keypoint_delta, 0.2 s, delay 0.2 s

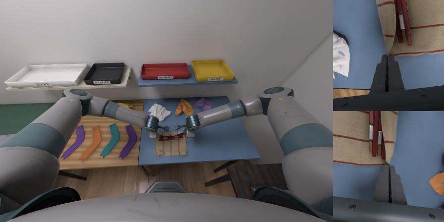R 144 746 391, 0 96 29, -1 -29 96, 2. L -80 754 389, 0 96 29, 0 29 -96, 2. Base. Head 0 52. Camera 808, 0 79 62, 100 0 0

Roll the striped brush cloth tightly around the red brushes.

R500497489500496517500497508 L500499491500499509500493517 B500500500 E500500
